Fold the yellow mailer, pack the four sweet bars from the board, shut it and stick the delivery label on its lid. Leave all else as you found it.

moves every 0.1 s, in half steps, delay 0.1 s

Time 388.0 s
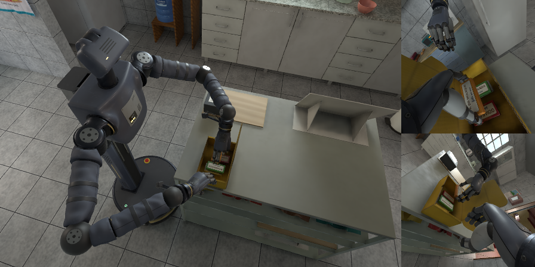C556 R507743346542590502547476585039t515520624i521574625m504574625r487575621l473577609e408694286 L524756391500600499526501596092t515508624i524402625m506401625r489457555l478458551e510716487

L497498490500502500500
hold
hold
Lt500490502i500508501
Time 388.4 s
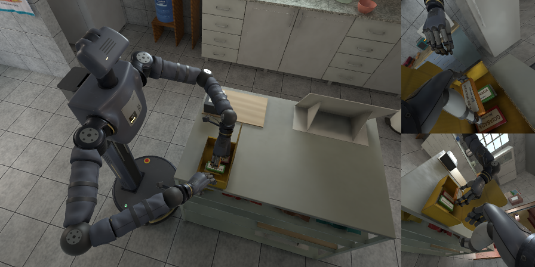C556 R507743346542590502547476585039t515520624i521574625m504574625r487575621l473577609e408694286 L524756389500600500529500596092t515508624i524402625m506401625r489457555l478458551e510716485

hold
L501500498
hold
L500500500
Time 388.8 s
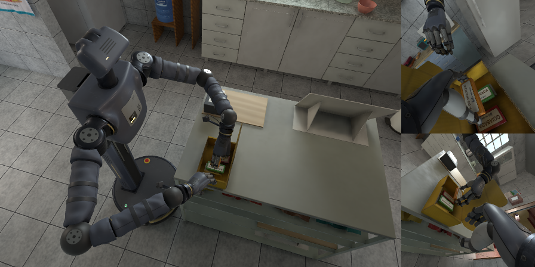C556 R507743346542590503547476585039t515520624i521574625m504574625r487575621l473577609e408694286 L524756388500600500529500596092t514508624i524402625m506401625r489457555l478458551e510716485

hold
hold
L498522494
L497544489e495514491
L495550489
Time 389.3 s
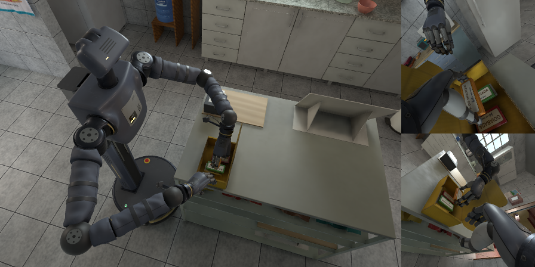C556 R507743346542590502547476585039t515520624i521574625m504574625r487575621l473577609e408694286 L524759387500600500529500596092t514508624i524402625m506401625r489457555l478458551e509718484

L497542490
L498534494
L497526497
L498520499
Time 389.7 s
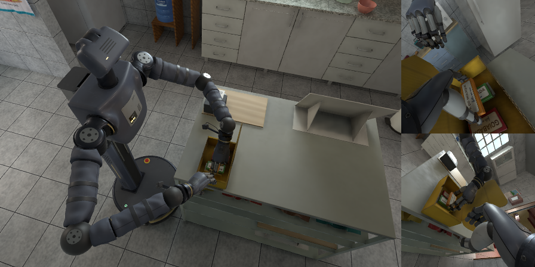C556 R507743346542590502547476585039t515520624i521574625m504574625r487575621l473577609e408694286 L523767386500600500529500596092t514508624i524402625m506401625r489457555l478458551e508721483

L500518500
hold
hold
hold
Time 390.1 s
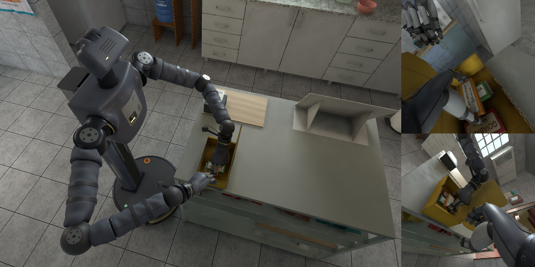C556 R507743346542590503547476585039t515520624i521574625m504574625r487575621l473577609e408694286 L523771385500600500529500596092t514508624i524402625m506401625r489457555l478458551e507723482

hold
hold
L501498502
hold
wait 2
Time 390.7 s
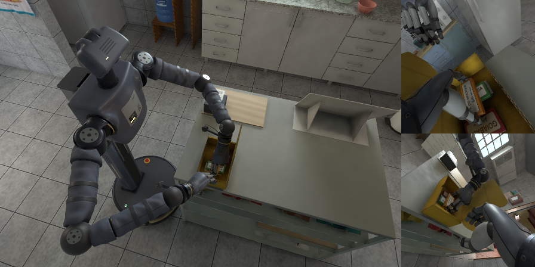C556 R507743346542590503547476585039t515520624i521574625m504574625r487575621l473577609e408694286 L523771386500600500529500596092t514508624i524402625m506401625r489457555l478458551e507723482

hold
Re496516501
Re497528503
Re495532504
Re497530505
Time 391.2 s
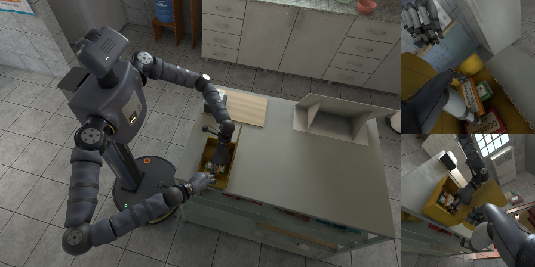C556 R507743346543590502547476585039t515520624i521574625m504574625r487575621l473577609e408699287 L523771386500600500529500596092t514508624i524402625m506401625r489457555l478458551e507723482

Re497528505
Re498534507
Re498536509 Lt501489502m499505500
Re497538509
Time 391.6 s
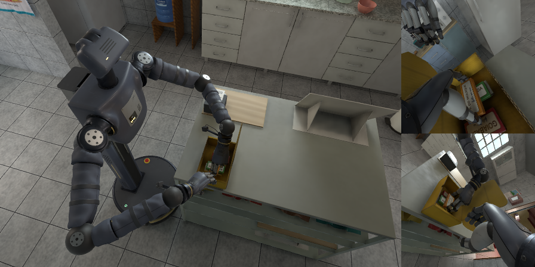C556 R507743346542591503547476585039t515520624i521574625m504574625r487575621l473577609e407706288 L523771386500600500529500596092t515509624i524403625m506401625r489457555l478458551e507723482

Re500542513
Re500540513
Re500542515
hold
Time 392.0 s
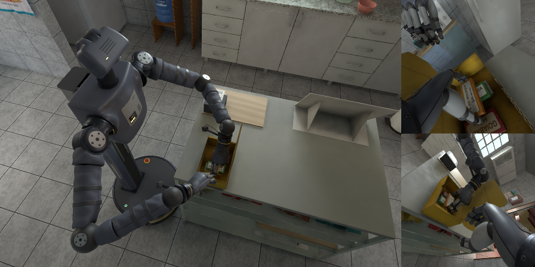C556 R507743346543590503547476585039t515520624i521574625m504574625r487575621l473577609e407716291 L523771386500600500529500596091t515508624i524403625m506401625r489457555l478458551e507723482

hold
hold
Rt500499500i500502500
Rt500493501i500509502m501505501r500496499l500499500
Rt500482502i501520502m501515502r501482489l502487497
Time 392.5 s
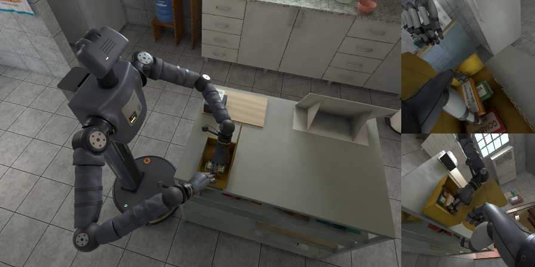C556 R507743346543590502547476585043t515518624i521577626m504575625r487574621l473577609e407716291 L523771386500600500529500596091t515508624i524403625m506401625r489457555l478458551e507723482

Rt500477500i502523500m502525501r502469470l505470484
Rt500477498i502519498m502526499r502471456l506464462
Rt500485497i502513497r502485459l504477458
Rr501496479l501493470
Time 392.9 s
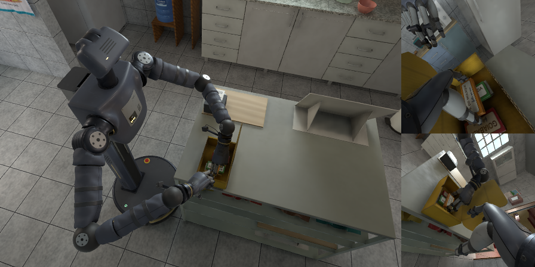C556 R507743346543590502547476585096t515491624i523603625m506604626r490539576l479538574e407716291 L523771386500600500529500596091t515508624i524403625m506401625r489457555l478458551e507723482

Rl499502489
Rm500501500r500500498l501500498
Rr500501496l500501497
Lt499489502m500504500
Rr500500498l500500498 Lt499491502i499506501
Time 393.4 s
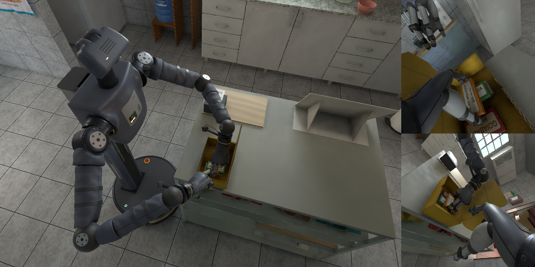C556 R507743346543590502547476585096t515488623i524606624m506606625r490540567l479539561e407716291 L523771386500600500529500596091t515508624i524403625m506401625r489457555l478458551e507723482

Lt500496501i500502500m500502500
Lt501500500i500499500m500499500
Rr500501500 Lt501501500i500498500m500498500
Lt500503499i500497500m500497500
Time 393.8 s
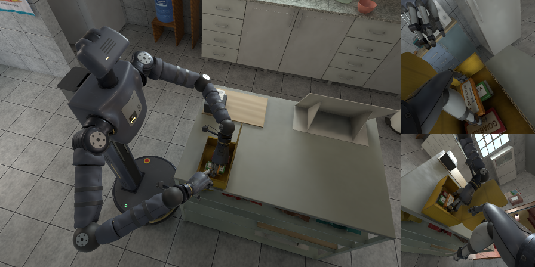C556 R507743346543590502547476585096t515488623i524606624m506606625r490540566l479539560e407716291 L523771386500600500529500596094t515510624i524401625m506400625r489457555l478458551e507723482

Lt500504499i500497500m500496500
Lt500503499i500494499m500495500r500502504l500501503
Lt500501500
Lt500499500r500502507l501502506
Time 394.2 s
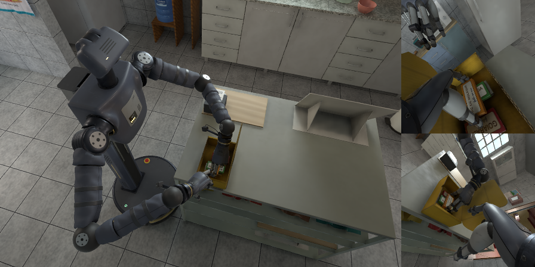C556 R507743346543590502547476585096t515488623i524606624m506606625r490540566l479539560e407716291 L523771386500600500529500596096t515513623i524397625m506396625r490457556l478459551e507723482

Lr500500504l501501503
Li500501500r500500504
Ll500500502
Lr500500502
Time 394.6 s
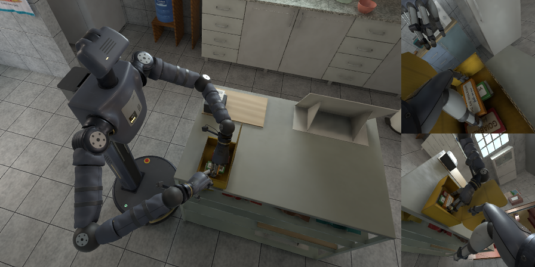C556 R507743346543590503547476585096t515488623i524606624m506606625r490540566l479539560e407716291 L523771386500600500529500596096t515512623i524395624m506394625r490459564l478461557e507723482

Lr500500502
Ll501500502
Lr500501501
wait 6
L500498500
L500490500
L498480501
